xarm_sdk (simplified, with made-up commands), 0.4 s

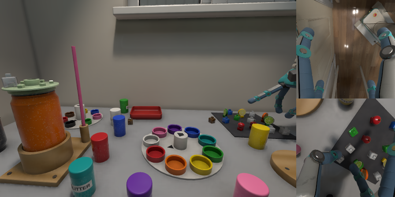R 154 -621 81, 14 10 -99, 57 -82 0, 24, tips 0 -18 123, 96 0 109, 0 18 123, -96 0 109. L 388 266 340, 0 0 -100, 0 -100 0, 126, tips 0 73 123, 73 0 123, 0 -73 123, -73 0 123. Base. Head -42 16. Camera 146 -62 231, 71 -64 -28, -67 -74 0
right.set_servo_cartesian([153.7, -620.9, 80.6, -179.9, -9.6, 34.8])
right.set_gripper_position(159)
right.move_thumb(0.0, -18.5, 122.9)
right.move_index(96.2, 0.0, 108.7)
right.move_middle(0.0, 18.5, 123.0)
right.move_ring(-96.1, 0.0, 108.7)
left.set_servo_cartesian([388.2, 266.5, 340.0, 180.0, 0.1, 0.0])
left.set_gripper_position(850)
left.move_thumb(0.0, 72.7, 123.1)
left.move_index(72.8, 0.0, 123.1)
left.move_middle(0.0, -72.8, 123.1)
left.move_ring(-72.8, 0.0, 123.1)
base.move(0.0, 0.0, 0.0)
head.move(-41.9, 16.0)

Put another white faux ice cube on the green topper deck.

right.set_servo_cartesian([141.3, -643.8, 55.7, -180.0, -9.7, 32.6])
right.set_gripper_position(156)
right.move_thumb(0.0, -18.4, 122.8)
right.move_index(95.8, 0.0, 108.7)
right.move_middle(0.0, 17.8, 123.0)
right.move_ring(-95.7, 0.0, 108.7)
left.set_servo_cartesian([388.3, 266.2, 340.3, 180.0, 0.1, 0.0])
base.move(0.1, 0.0, 0.0)
